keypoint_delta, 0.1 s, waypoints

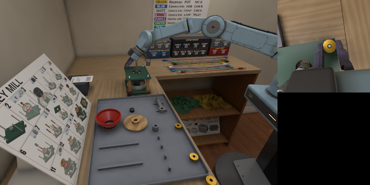R -66 334 890, -61 78 -10, -16 0 99, 25. Camera 451, 0 50 86, 100 0 0

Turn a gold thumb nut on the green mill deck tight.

R498499484490500537506500519
